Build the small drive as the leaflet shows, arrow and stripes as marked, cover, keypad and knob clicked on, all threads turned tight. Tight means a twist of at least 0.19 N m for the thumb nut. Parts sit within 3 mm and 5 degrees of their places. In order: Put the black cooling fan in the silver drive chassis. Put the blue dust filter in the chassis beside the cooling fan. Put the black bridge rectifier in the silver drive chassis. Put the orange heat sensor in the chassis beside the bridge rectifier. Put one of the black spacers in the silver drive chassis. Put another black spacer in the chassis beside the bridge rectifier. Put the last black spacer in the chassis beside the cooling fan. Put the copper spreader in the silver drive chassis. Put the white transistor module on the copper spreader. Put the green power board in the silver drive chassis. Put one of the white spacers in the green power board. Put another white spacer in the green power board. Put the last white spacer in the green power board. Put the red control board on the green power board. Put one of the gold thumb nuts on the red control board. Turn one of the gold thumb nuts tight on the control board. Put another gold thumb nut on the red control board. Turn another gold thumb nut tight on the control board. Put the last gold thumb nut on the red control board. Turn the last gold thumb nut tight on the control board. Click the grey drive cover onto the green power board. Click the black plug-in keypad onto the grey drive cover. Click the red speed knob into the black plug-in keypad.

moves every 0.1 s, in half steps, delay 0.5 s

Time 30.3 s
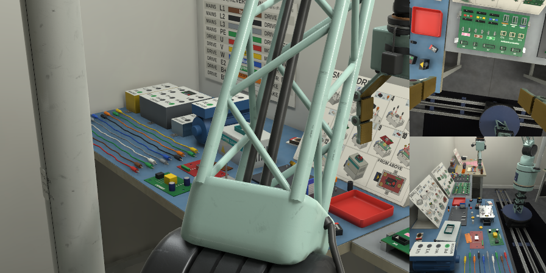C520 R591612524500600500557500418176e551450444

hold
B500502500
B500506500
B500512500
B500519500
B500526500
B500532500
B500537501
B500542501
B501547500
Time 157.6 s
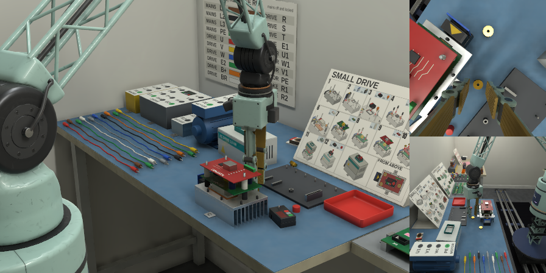C520 R530673639500600500544500590040e496485594

hold
R501500502
R500500500500500500475
hold
R500500500
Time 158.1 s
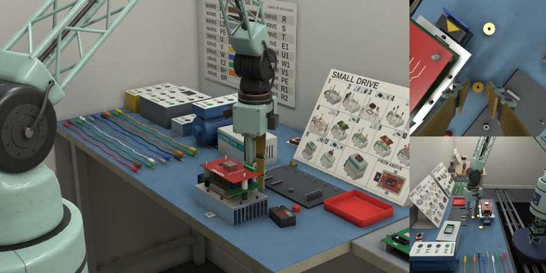C520 R530678639500600500544500590040e497488596

hold
hold
hold
hold
hold
R500460500
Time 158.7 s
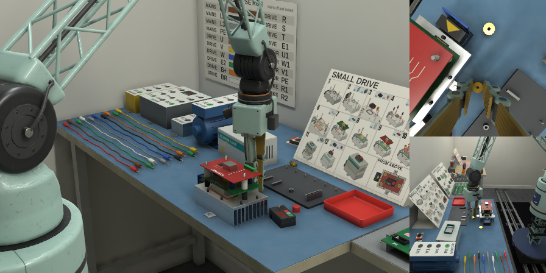C520 R530678639500600500544500590024e497488596

R500418500
R499398496500498500500
R499406493498494501500
R495406478497484503500
R490404462498470501500
R483414439498454501500
R478430420497440503500
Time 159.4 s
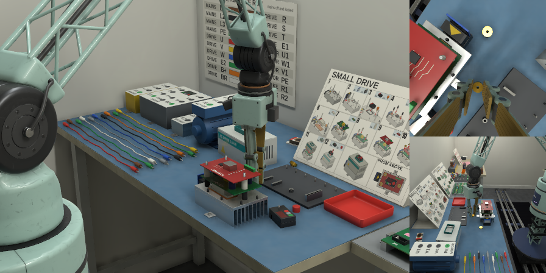C520 R530669640501600501544499590023e494482592

R477460408497430503500
R475490407496428501500
R479512417496436501500
R481522430496448501500
R486534452496464501500
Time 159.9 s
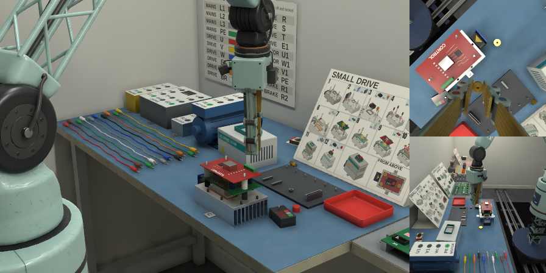C520 R527641629501600501516498599023e484458573

R492538471496478501500
R497526487496488501500
R499510496498496501500
hold
hold
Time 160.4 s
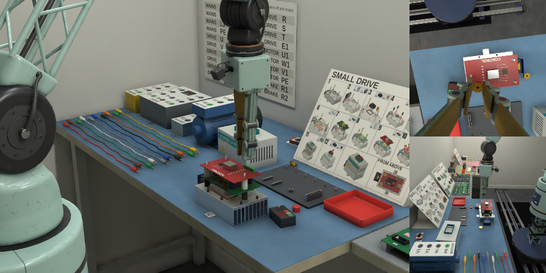C520 R521641607501600501460499592023e484453565

R500502500
R502506499
R502508499
R500510500
R498510501
